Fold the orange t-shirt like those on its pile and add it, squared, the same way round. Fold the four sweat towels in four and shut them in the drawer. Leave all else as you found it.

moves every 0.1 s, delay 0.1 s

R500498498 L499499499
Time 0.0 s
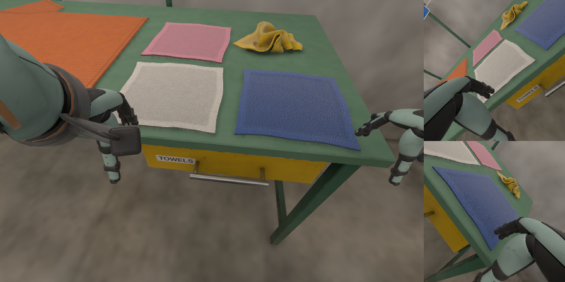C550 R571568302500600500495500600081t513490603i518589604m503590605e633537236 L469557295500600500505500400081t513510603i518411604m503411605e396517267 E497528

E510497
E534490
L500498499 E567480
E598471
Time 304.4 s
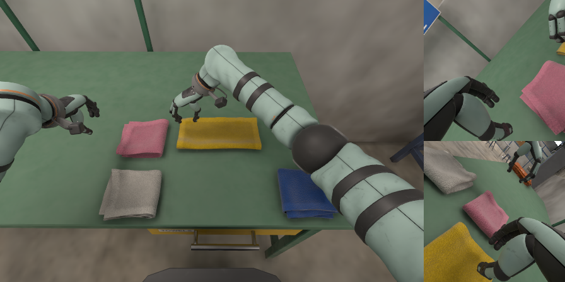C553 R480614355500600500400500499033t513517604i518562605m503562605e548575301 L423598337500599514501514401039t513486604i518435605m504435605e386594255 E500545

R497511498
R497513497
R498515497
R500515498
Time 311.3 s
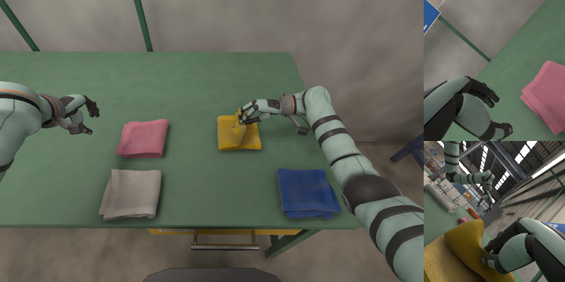C553 R525617356430572499428430499002t514528604i518543606m503543606e577595287 L423597337500599514501514401039t513486604i518435605m504435605e386593255 E500545

R504504498
hold
hold
hold
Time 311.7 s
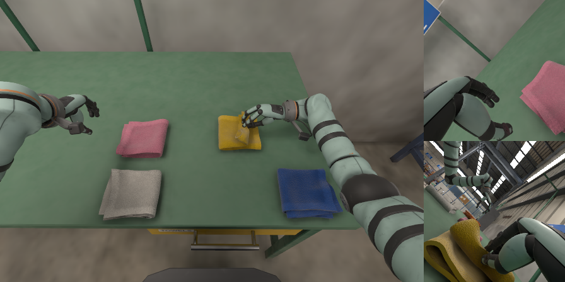C553 R526619356428570499430428499002t514529604i518543606m503543606e576595288 L423597337500599514501514401039t513486604i518435605m504435605e386593255 E500545

hold
hold
R500498499
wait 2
Rt499513495i499490495m501501498
Rt495488500i499507501m501507500
Ri498507501m501507500
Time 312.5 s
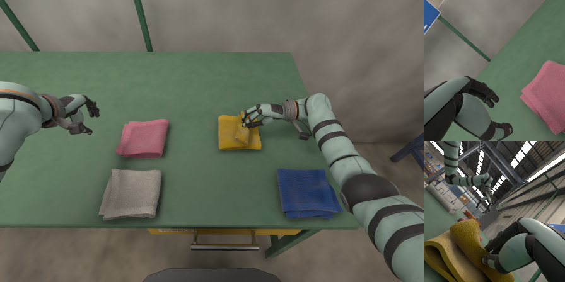C553 R526619356428570499430428499005t513528604i519544606m503547606e576595288 L423597337500599514501514401039t513486604i518435605m504435605e386594255 E500545

Rt496490500i498508501m501508500
Rt499496500i499510501m500509500
Ri500510501m500510501
Ri500512501m500511501
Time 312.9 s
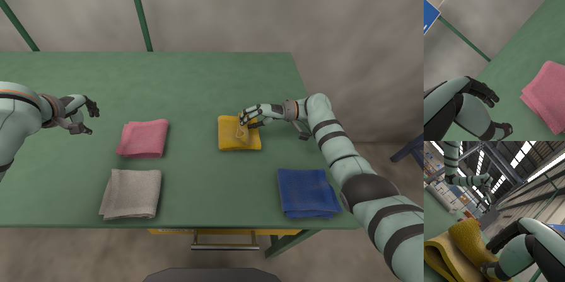C553 R526619356428570499430428499025t510518604i517555607m504557606e576595288 L423597337500599514501514401039t513486604i518435605m504435605e386594255 E500545

Ri500513501m500511501
Ri500513500m500511500
Ri500512500m500511500
Ri501510499m500511499
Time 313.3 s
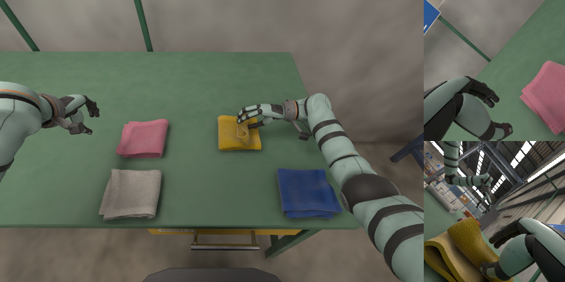C553 R526619356428570499430428499039t510518604i517570608m504570607e576595288 L423597337500599514501514401039t513486604i518435605m504435605e386594255 E500545

Ri501509498m500511499
Ri501507498m500510498
R500497498500500499500i500507498
R500495498500500496500i500505499
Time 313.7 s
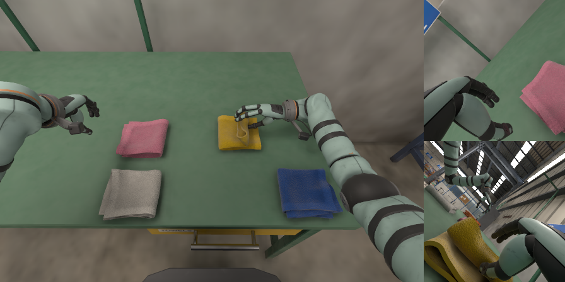C553 R526619356429570499430429499050t510518604i518580606m504582605e576595287 L423597337500599514501514401039t513486604i518435605m504435605e386593255 E500545

R500493497500500492500
R500492497500500490500
R500491497500500488500
R499490496500500485500
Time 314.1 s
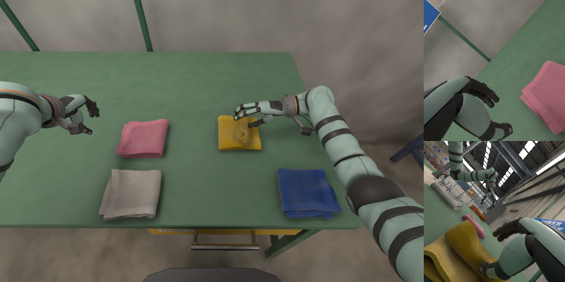C553 R526616355440580499420440499052t510518604i518583605m504583605e580595287 L423597337500599514501514401039t513486604i518435605m504435605e386594255 E500545

R500491496500500484500
R499492496500500484500
R499493496500500484500
R499495496500500484500
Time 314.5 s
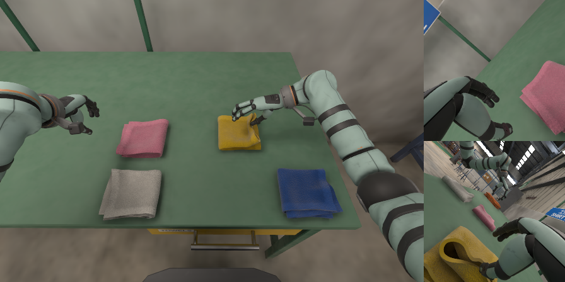C553 R526614354462593500407462499052t510518604i518583605m504583605e584592288 L423597337500599514501514401039t513486604i518435605m504435605e386594255 E500545

R498497496500499484500
R496498496500499483500
R495498496500500483500
R494498495501500484500
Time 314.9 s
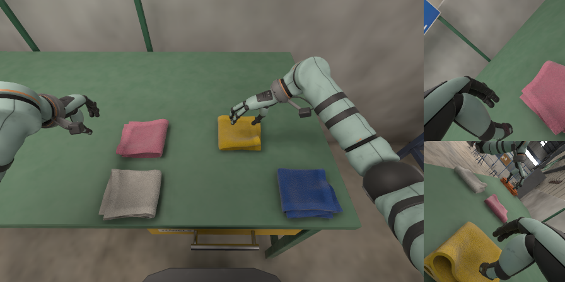C553 R525614352487599500401487499052t510518604i518583605m504583605e584586291 L423597337500599514501514401039t512486604i518435605m504435605e386594255 E500545

R494499495501500484500
R494500495500500484500
R496500495500500485500
R498501495500500486500
